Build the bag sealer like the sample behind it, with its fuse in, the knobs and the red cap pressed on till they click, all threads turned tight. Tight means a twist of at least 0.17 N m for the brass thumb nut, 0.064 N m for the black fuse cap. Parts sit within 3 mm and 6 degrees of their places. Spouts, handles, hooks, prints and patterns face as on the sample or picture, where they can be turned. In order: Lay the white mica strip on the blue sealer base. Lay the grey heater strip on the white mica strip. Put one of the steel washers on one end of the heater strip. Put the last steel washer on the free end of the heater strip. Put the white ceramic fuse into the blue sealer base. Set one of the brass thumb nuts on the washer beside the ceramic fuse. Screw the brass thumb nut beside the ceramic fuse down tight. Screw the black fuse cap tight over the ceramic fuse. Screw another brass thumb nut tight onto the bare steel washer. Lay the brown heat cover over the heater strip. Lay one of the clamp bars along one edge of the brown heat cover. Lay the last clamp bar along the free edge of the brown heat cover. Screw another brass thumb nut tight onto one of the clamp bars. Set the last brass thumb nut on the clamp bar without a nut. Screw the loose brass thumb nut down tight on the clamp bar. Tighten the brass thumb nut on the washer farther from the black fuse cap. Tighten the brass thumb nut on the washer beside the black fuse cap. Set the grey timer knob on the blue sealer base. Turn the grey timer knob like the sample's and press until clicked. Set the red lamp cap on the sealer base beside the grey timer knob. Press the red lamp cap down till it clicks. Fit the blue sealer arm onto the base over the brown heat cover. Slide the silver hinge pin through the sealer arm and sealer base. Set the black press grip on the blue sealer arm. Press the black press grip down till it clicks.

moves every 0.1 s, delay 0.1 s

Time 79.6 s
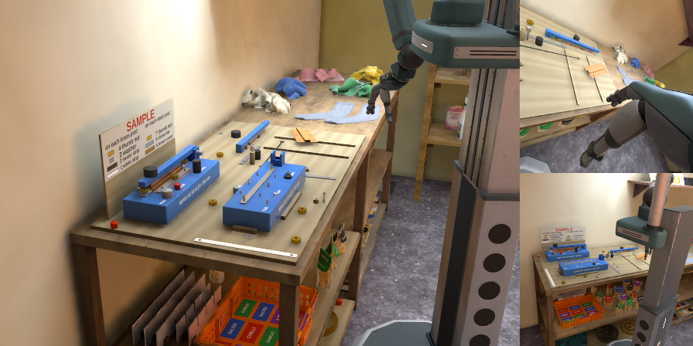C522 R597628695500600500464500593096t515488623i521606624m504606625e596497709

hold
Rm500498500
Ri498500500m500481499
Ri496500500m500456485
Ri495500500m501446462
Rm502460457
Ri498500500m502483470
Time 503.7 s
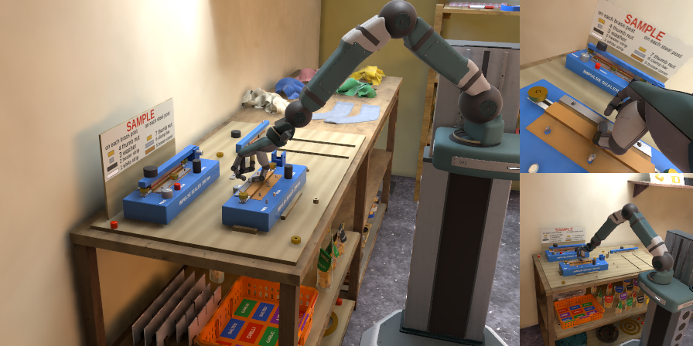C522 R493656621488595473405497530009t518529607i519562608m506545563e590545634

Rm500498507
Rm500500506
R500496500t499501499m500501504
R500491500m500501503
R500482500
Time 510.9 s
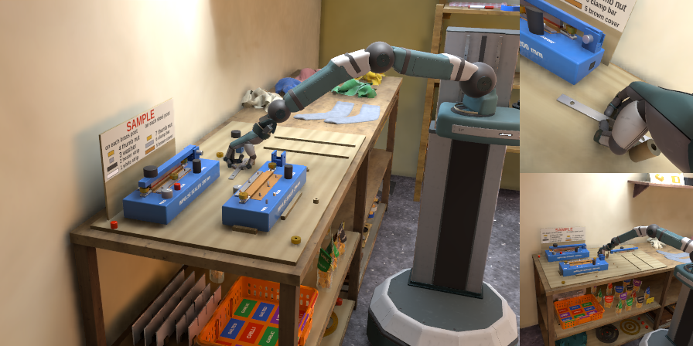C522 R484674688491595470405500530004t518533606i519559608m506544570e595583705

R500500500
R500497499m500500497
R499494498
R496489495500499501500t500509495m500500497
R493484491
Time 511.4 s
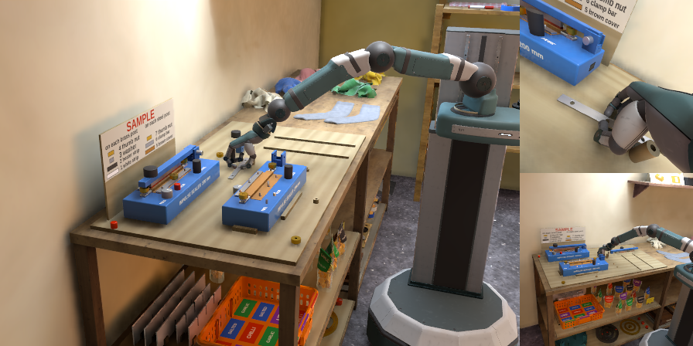C522 R484673688491595470405500530004t518533607i519559608m507544566e595583705

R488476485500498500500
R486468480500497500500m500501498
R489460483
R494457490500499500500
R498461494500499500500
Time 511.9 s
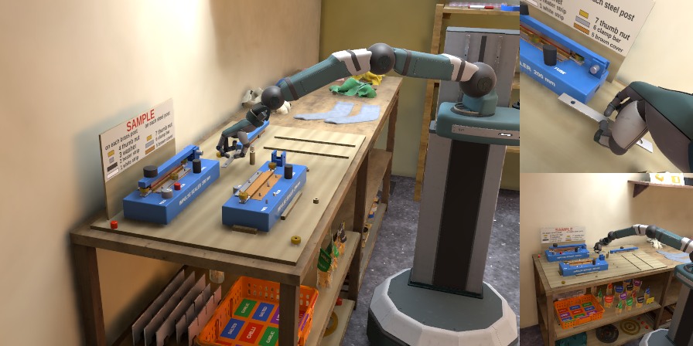C522 R478659680492595470404500527004t518533607i519559608m507545563e595583702

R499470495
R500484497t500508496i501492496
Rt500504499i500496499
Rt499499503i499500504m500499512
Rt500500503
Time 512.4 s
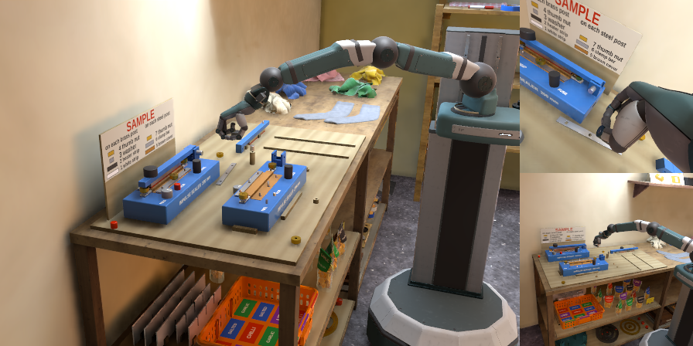C522 R478646679492595470403500526000t518540603i520551604m507545562e596579702

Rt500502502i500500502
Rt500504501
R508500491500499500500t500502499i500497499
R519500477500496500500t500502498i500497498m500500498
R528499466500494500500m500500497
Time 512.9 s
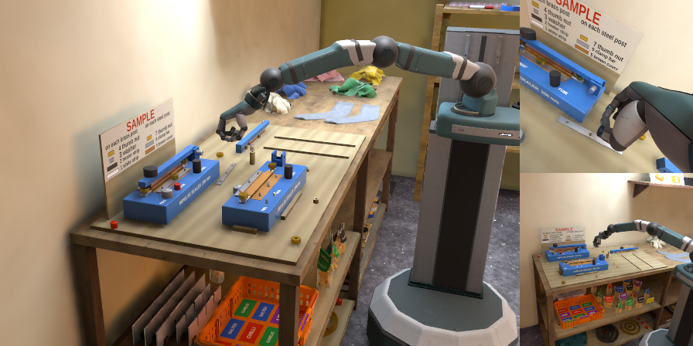C522 R479647677492595470403500525000t518540607i519552608m507544574e597577701

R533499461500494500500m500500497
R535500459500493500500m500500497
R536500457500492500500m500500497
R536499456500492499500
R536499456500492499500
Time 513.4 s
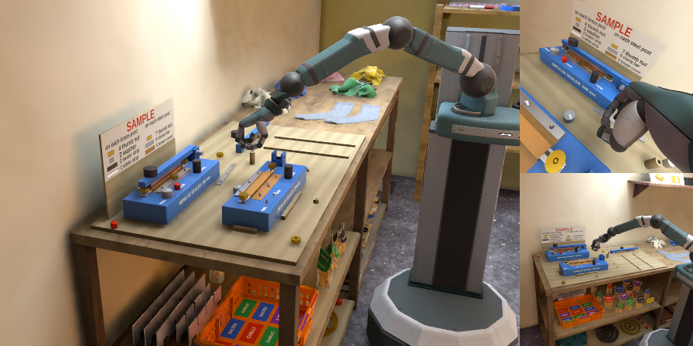C522 R496647657495595469401499513000t517540606i519551608m507544569e605561694

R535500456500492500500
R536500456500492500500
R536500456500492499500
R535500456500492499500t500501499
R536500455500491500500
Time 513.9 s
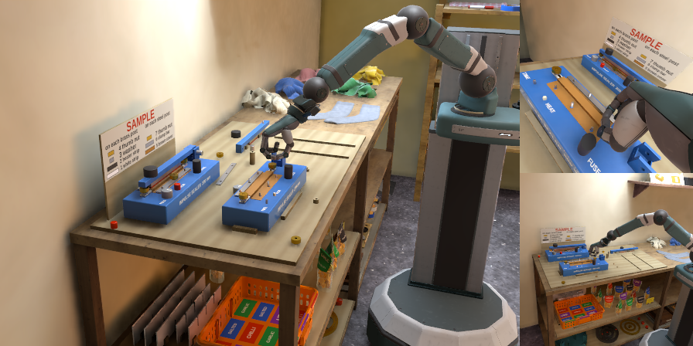C522 R515646635500595469400499499000t517540606i519551608m507544568e614553685

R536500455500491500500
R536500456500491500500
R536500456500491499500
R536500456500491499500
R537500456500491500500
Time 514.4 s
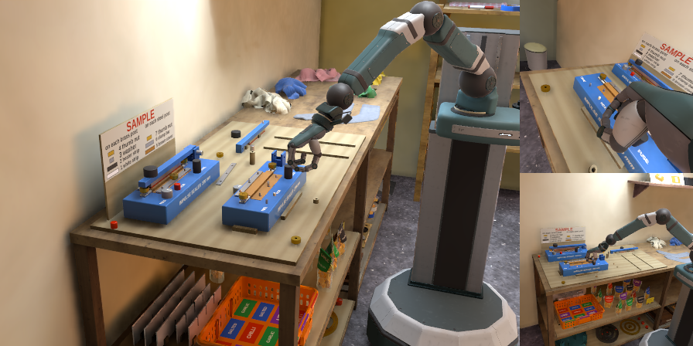C522 R533646612505595469402500482000t517539606i519551607m507544568e621550677

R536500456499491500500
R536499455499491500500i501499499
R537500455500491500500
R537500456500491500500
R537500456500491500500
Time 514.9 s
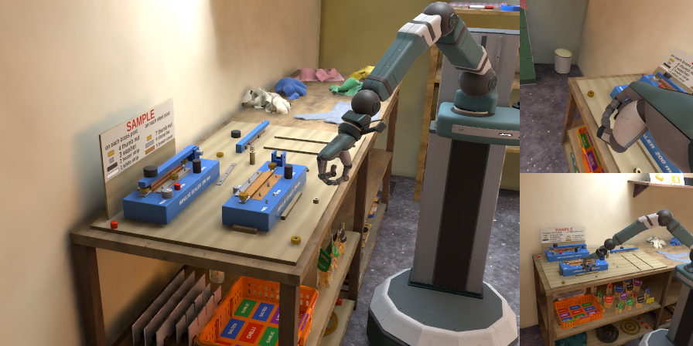C522 R552647589510595471406500466000t517539606i520551607m507544568e628549668

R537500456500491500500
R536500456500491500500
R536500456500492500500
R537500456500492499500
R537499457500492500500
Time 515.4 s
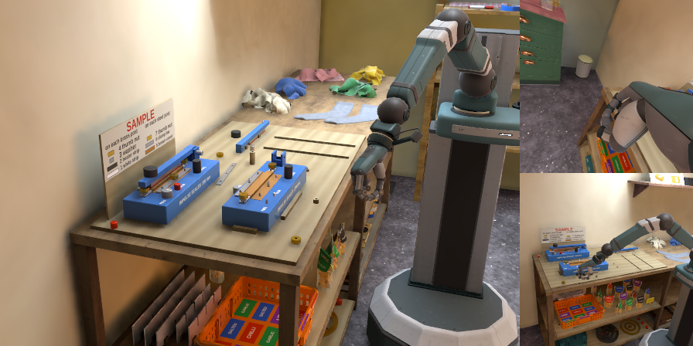C522 R571647567515595473413500451000t517539606i520551607m507544568e634553658

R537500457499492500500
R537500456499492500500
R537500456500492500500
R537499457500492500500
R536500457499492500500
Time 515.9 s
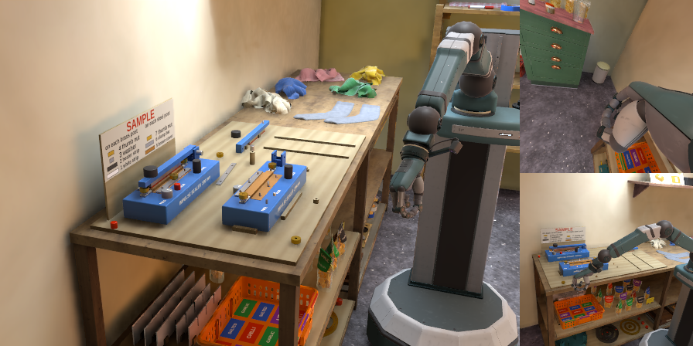C522 R590647544519595476421500439000t517539606i520551607m507544568e641561647

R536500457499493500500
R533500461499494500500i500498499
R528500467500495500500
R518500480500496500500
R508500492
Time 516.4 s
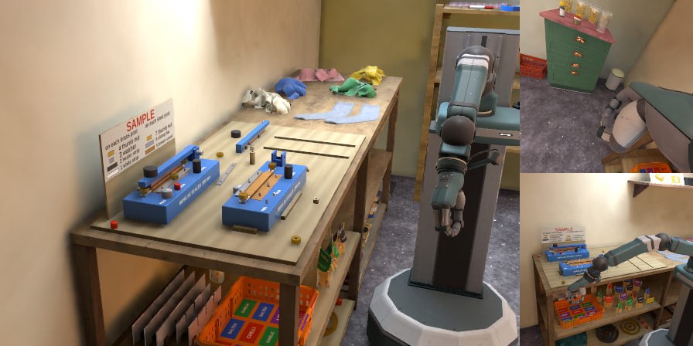C522 R608647523522595478429500429000t517539606i520551607m507544568e647577637

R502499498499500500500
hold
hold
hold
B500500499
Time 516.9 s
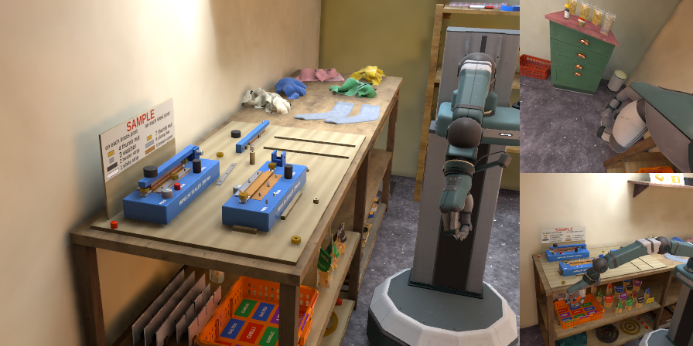C522 R610647521522595478430500428000t517539606i520551607m507544568e647579636

B500500494
B500500485
B500500474
R498500501 B500500464
B500500455
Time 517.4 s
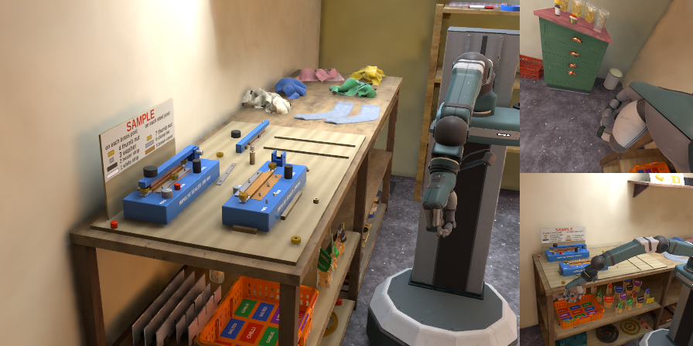C522 R599646525521595477427500432000t517539606i520551607m507544568e644579638

B500500448
B500500441
R499500501 B500500434
B500500428
B500500423
